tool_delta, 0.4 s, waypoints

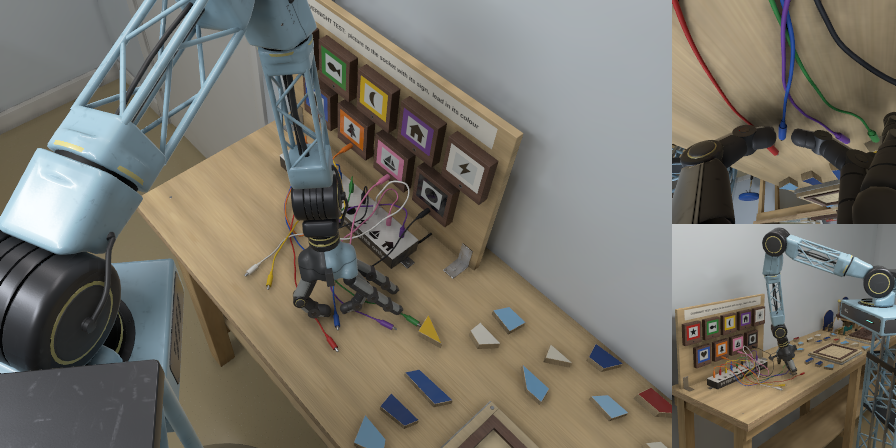R 1 1136 627, 13 94 -33, 99 -9 13, 17, tips 0 -22 158, 30 125 157, 0 19 160, -30 122 160. Base. Camera 1156, 0 80 60, 100 0 0

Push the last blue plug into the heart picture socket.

R506499515500500500499t500500500i500500500m500500500r500503497 B500500500
